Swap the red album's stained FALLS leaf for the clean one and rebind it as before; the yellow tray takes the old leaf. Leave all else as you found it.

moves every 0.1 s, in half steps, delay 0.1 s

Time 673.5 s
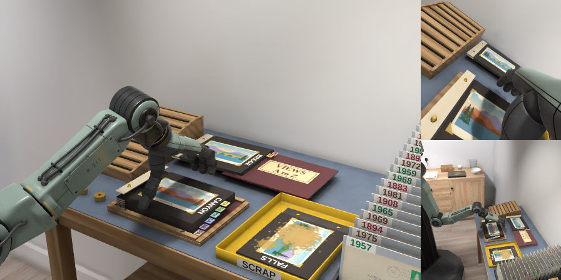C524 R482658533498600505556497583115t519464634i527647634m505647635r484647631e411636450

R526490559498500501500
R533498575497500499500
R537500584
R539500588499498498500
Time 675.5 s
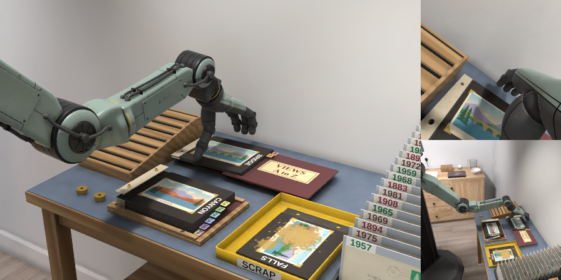C524 R506659587499600502555499583115t519465635i527646634m505647635r484647631e440608491

R500526500t500501501i500499501
R500526500501500497500t500504502i500497501m500499500
R500514500t500500499i501500500m500501500
R499504498t500499499m500501500
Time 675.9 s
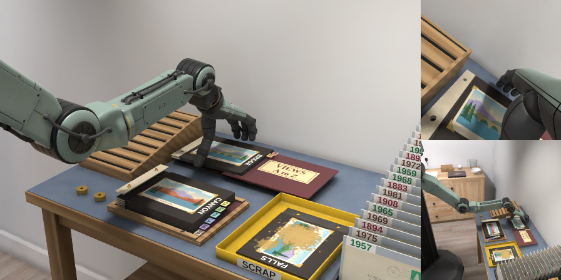C524 R506664587500600502555498583115t519467636i527645636m505645636r484646632e440609491

Ri500502499
Rt500498499
Rt500499500i500499501m500498501r500498501
Rt500504502i500495504m500495504r500495504
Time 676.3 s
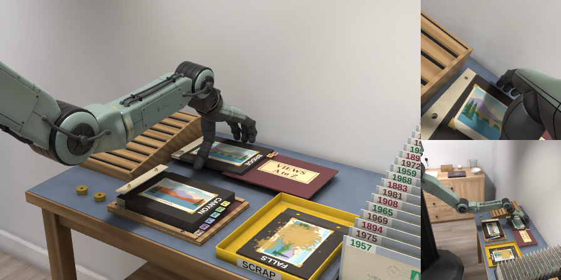C524 R506665587500600502555498583115t519466635i527646635m505646636r484646632e439609491

Rt500508505i500492507m500492507r500491507
Rt500510506i500490508m500490508r500495504
Rt500505504i500494504m500494504r500495504
Rt500496497i500497500m500499499r500499500
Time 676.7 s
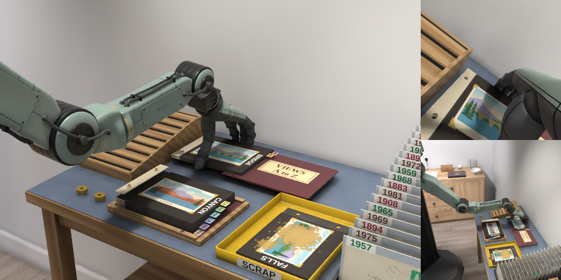C524 R506664587501600503555498583115t520471639i527639642m505639644r484639638e439609491

Rt500499498i500496500m500499498r500498501
R500502500t500504501i500496501m500499499r500498501
Rt500507504m500498501r500499501
Rt500507503i500495503m500496502r500498501
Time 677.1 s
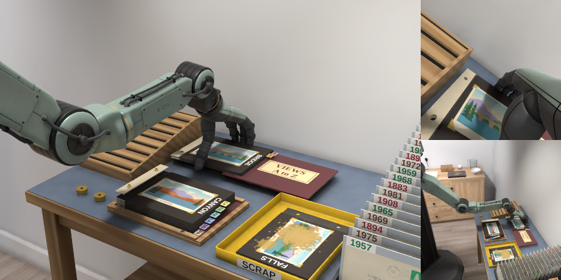C524 R506665587500600502555498583115t520471638i527638641m505638642r484638639e439609491

Rt499506502i500492504m500494503r500497501
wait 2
R500500500t498504501
hold
R500496500
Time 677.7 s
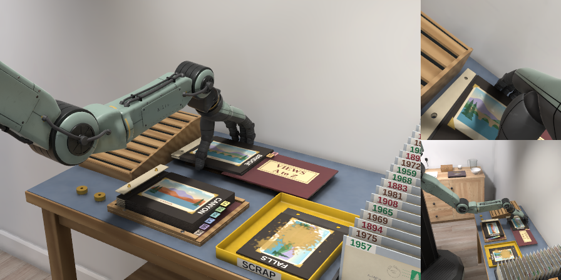C524 R506665587500600503555498583115t521474640i527638642m505638643r484638639e439609491

R500494500
R500490500t497503501r501496501
R500486500
R500484500
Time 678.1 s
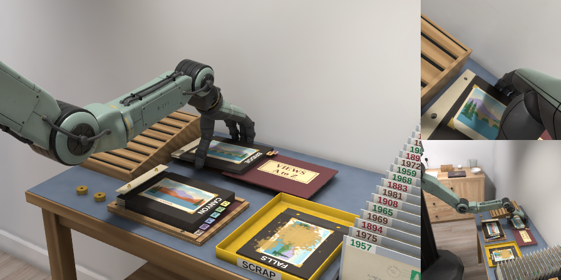C524 R506663587500600502555498583115t521474640i527638642m505638643r484638639e439609491

R500486500
R500490500
hold
Rt496504501
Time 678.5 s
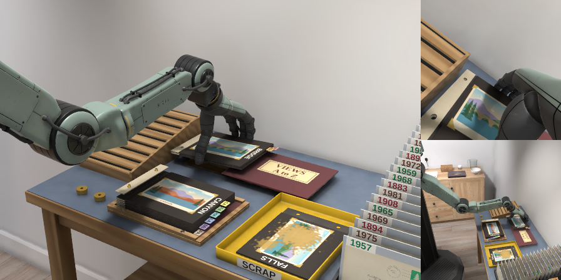C524 R506661587500600502555498583115t520473640i528638642m505638643r484638639e439609491

R500498500
R499496498
R494484485
R485474467
R476470445
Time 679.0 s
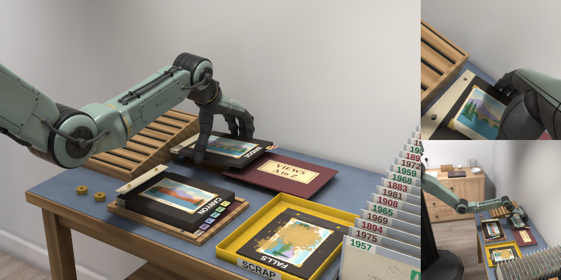C524 R505659585500600502555498583115t519473640i528638642m505638643r484638638e439610490

R468474427501500502500
R464486413
R460496404500500504500
R456500401
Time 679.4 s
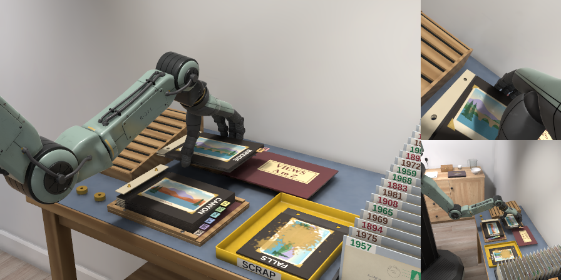C524 R497654566500600504556497583115t519473640i528638642m505638643r484638638e430623474

R456502401500498504500
R455502399t498503501i500493503m501494501r500495502
R456502401500500504500
R460502410
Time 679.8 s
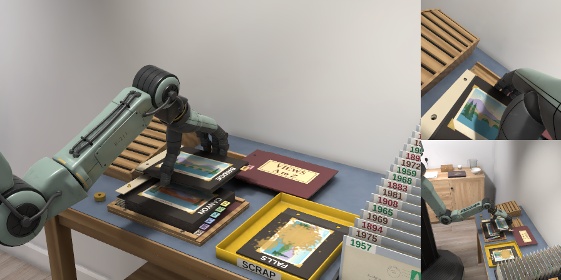C524 R488655547498600505555497583115t520473640i528638642m506638643r484638639e422631462

R466502423
R477504447499498503500
R488508473
R495506489
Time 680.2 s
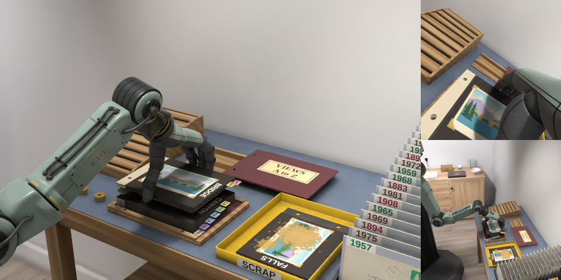C524 R482655533497600506555497584115t520473640i528638642m506638643r484638639e413635451

hold
hold
hold
R500502500
R501504502
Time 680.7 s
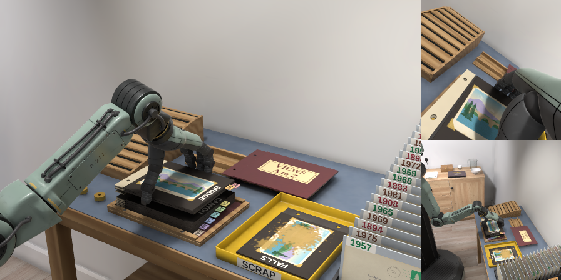C524 R481656532496600505555498584115t520473640i528638642m506638643r484638639e412635450

R499506503
R498504501
R499504498500502500500
R503504497
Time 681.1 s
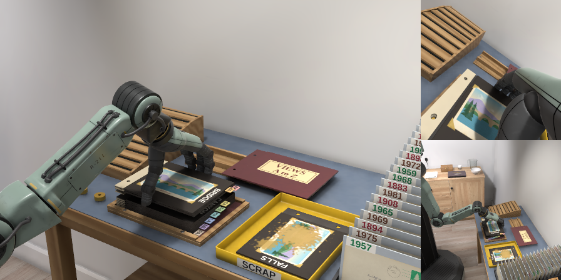C524 R481657533496600505555498584115t520473640i528638642m506638643r484638639e412635450

R500504500
R498504501
R500506500
R504508498t496503500i500494502m500495501r500495502
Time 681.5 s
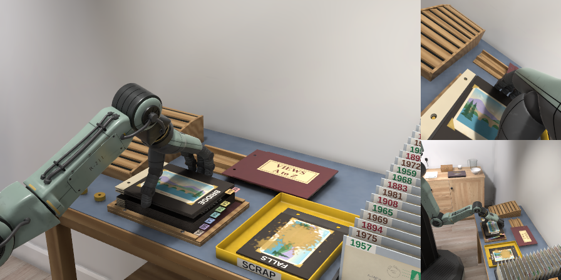C524 R481658533496600505555498583115t520473640i528638642m506638643r484638639e411636450

R500506500499498498500
R496502502498498496500
R498500501498500496500
R503500497
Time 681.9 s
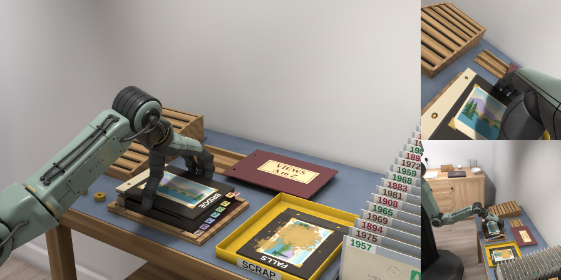C524 R481659533497600505555498584115t520473639i527638641m506638643r484638639e411636449

R499500498498500496500
R494502501
R496500502
R503500501
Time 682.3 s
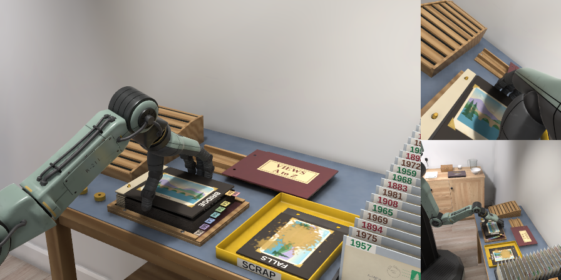C524 R481660532500600504555497584115t520474639i527638641m505638643r484638639e410636449

hold
hold
hold
R500502500
R500508500501500502500
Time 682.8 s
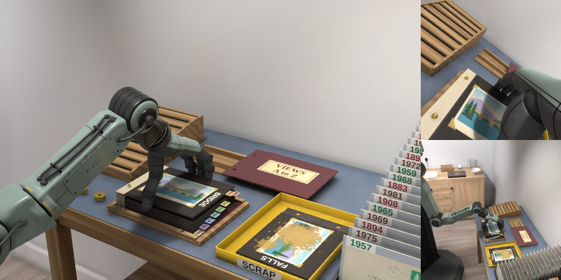C524 R481660533500600504555497584115t519474639i527638641m505638643r484638639e410636449

R499510498
R499508498501500502500
hold
hold
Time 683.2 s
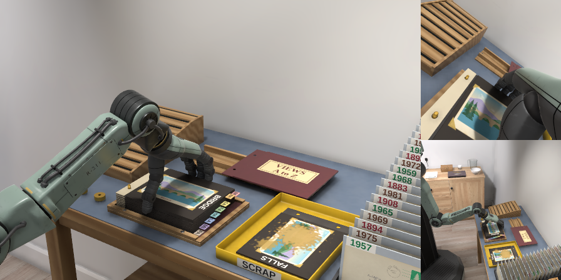C524 R481661533498600504555497584115t519474639i527639641m506638643r484638639e410636449

R500500500
hold
R500500500
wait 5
Rt496502501r501494502
Rt498501501i500497502m500498501r500497501
Rt501500500i500501500m500501500r499500500
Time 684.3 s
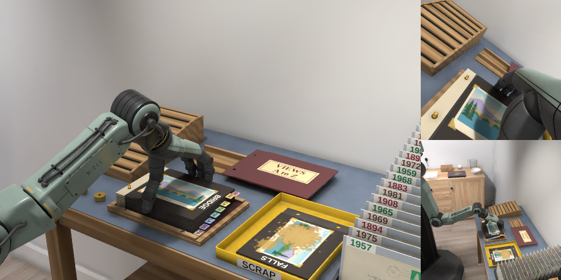C524 R481661533498600504555497584115t519474639i527638641m506638643r484638639e410636449

Rt498500499i500501499r500501499
Rt500499499m500501499r500501499
Rt496499499i500500499m500501499r500501499
Rt498498499i500501499m500501498r500501499
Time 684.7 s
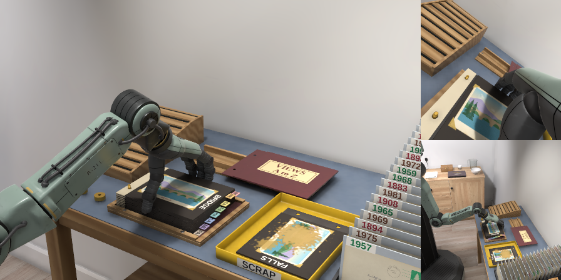C524 R481661532498600504555498584115t519472639i527640640m505640642r483640638e410636449

Rt498494497i500506495m500505495r500505496
Rt501491494i500507494m500507494r500508493
Rt502495496i500505495m500505495r500506495
Rt502499500i500501499
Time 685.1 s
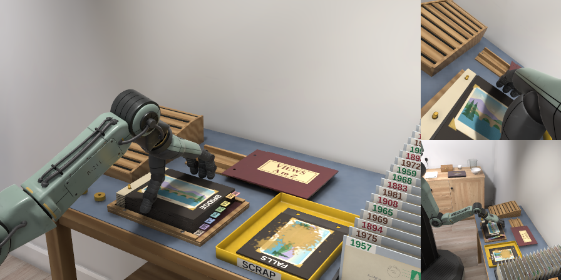C524 R481661533498600504555498584115t517464634i527646635m505646637r483646632e410636449

R501492502
R502482504t501501501
R506476513
R511478524
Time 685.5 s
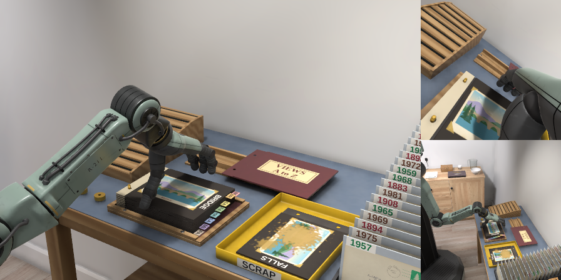C524 R482658533498600504555497584115t519465635i527646635m505647635r483647631e411636449

R519486544
R528492564
R535498579
R538500586499500498500
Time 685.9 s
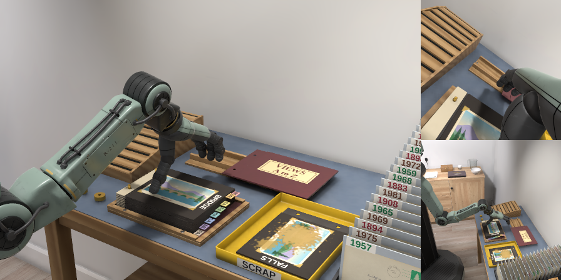C524 R487656544498600504555498584115t520465635i527646635m505647635r483647631e417633457

R539500588
R539498588
R539500588501500497500
R539504588
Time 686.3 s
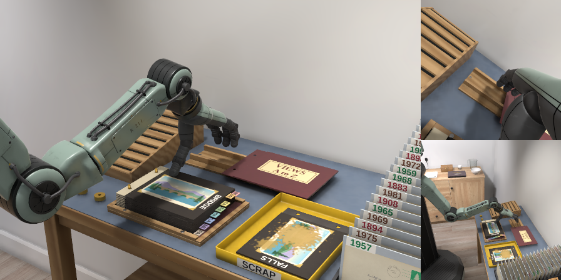C524 R495656564498600503555499584115t520465635i527646635m505647635r483648631e428626471

R538510586501500497500
R536514582
R530516568
R521516548
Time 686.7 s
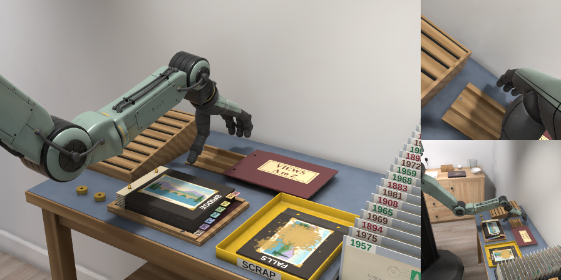C524 R503658582499600502554499584115t520465635i527646635m505647635r483648631e437614486

R512512527
hold
hold
hold
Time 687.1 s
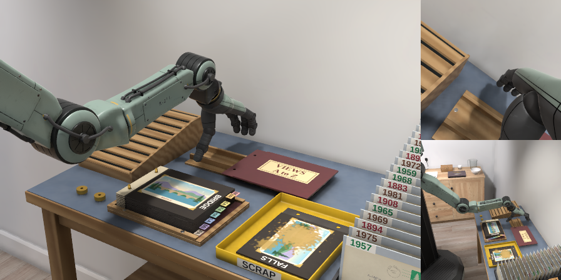C524 R506660587499600503555498584115t520465635i527646635m505647635r483648631e440608491

R502500499500500500500
hold
R500500500
R499494498i500499501r501499501
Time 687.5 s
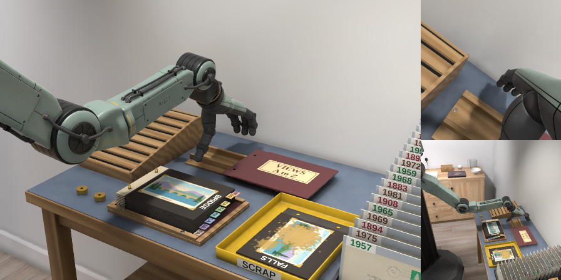C524 R506660587499600503555498584115t520465635i527646635m505647635r483648631e440608491

R498478496t500503502i500497502m500499501
R494470487t499500500i500499500m499500500
R488474477t499500500m500499501
R478484460
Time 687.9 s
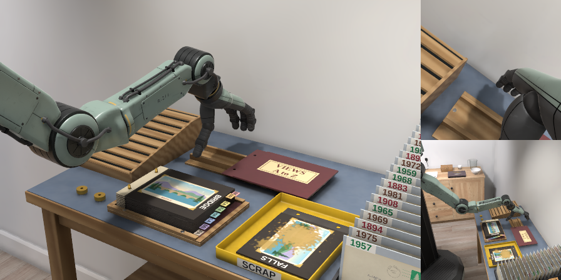C524 R505656585499600503555498584115t519466636i527644636m505647635r484647632e439610490

R468494438i500501500
R459498422
R455500413498500501500
R453502409
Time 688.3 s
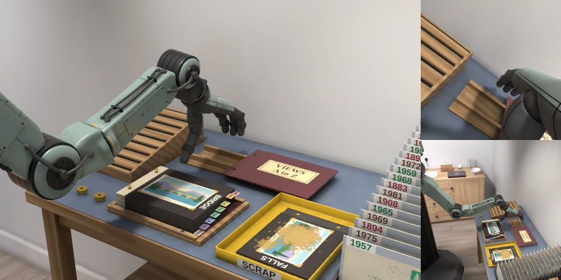C524 R497654571500600503555497584115t519466635i527646635m505646636r484647632e433619480

R451502410
R451502410497500499500
R453502409
R456502415496500502500
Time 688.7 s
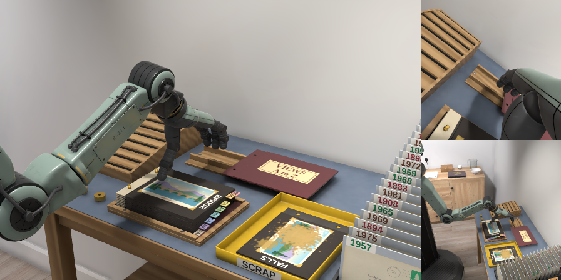C524 R487654551501600503555497583115t519466635i527646635m505646636r484647632e422630465

R461502426
R470510443
R481522462
R488530479
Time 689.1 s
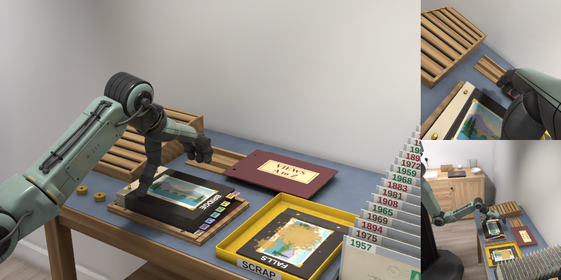C524 R479655537501600502555498583115t519466635i527646635m505646636r484647632e412635453

R496534491
R499530498
R500514500
hold
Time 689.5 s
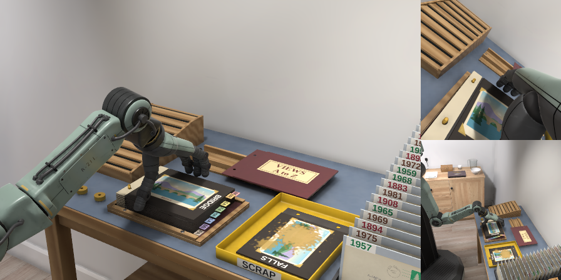C524 R478662535500600502555499584115t519466635i527646635m505646636r484647632e409636449

hold
Rt501504502i500496503m500497503r500495503
Rt501508504i500492506m500493506r500492506
Rt500510506i500490508m500490508r500489508
Ri500495504m500494504r500495504
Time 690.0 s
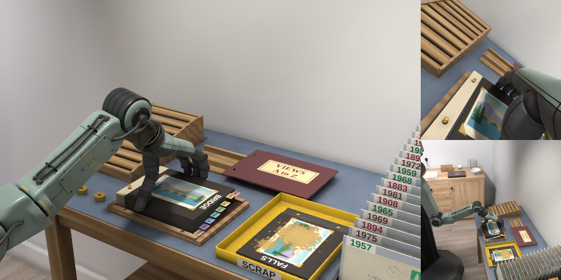C524 R478662535500600501555499584115t520470638i527641640m505641641r484641637e409636449

Rt500497499i500498501m500499500r500499500
Rt500500499i500497500r500498501
R499502498t500504501i500495501m500499499r500498501
R499500498t500507503m500497500r500499500
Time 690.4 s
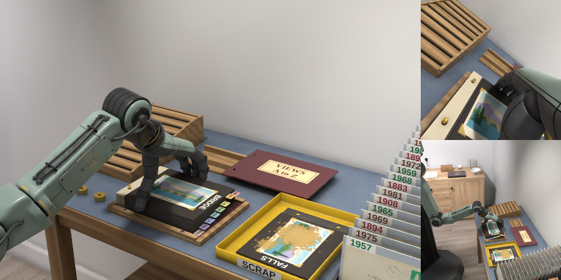C524 R478662535500600502555498584115t520469638i527639641m505639642r484638639e409636449

R499498498r500498501
R500496500t499507502i500492504m500494503
R500494500r500498501
R500490500r500497501
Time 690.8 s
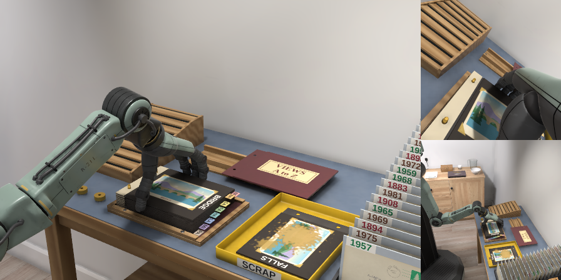C524 R478661534500600501555499584115t521474639i527639641m505639643r484639639e409636449

R500488500
R500488500
R500488500t497504502i500491504
R500484500
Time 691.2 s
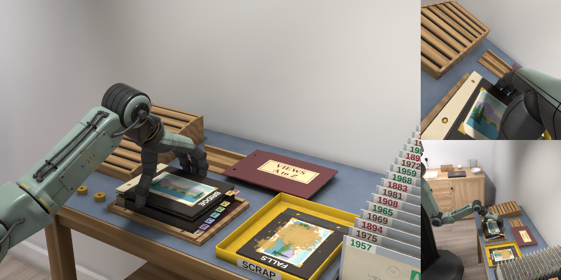C524 R478659534500600502555499584115t521474640i527639641m505639643r484639639e409636450

R500482500
R500484500
R500488500
hold
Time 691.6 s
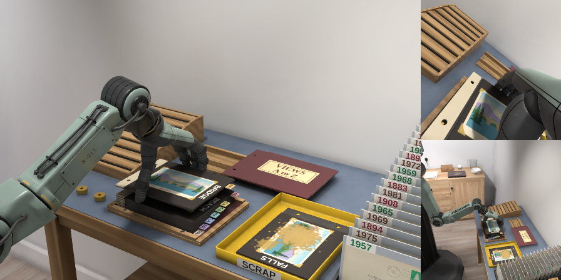C524 R478656534500600502555499584115t520473640i527638642m505638643r484638639e411636451

R500498500
hold
R500498500
R504498498
R517500490500498500500
R535500480500496500500
